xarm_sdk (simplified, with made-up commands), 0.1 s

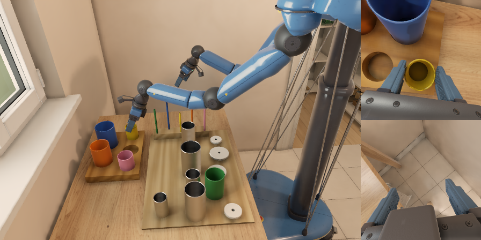R 659 -215 884, 49 0 -87, -12 -99 -6, 94. L 749 262 857, 42 17 -89, 37 -93 -1, 57. Base. Camera 95 1162 1587, 33 -77 -55, -93 -36 -5
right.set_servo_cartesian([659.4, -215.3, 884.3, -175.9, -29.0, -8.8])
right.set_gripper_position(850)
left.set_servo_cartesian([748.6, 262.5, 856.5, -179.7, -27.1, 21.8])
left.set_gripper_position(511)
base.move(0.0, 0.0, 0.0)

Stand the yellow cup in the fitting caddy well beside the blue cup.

right.set_servo_cartesian([659.6, -215.2, 884.2, -175.9, -28.9, -8.8])
left.set_servo_cartesian([748.8, 262.5, 845.1, -179.7, -27.2, 21.7])
left.set_gripper_position(426)
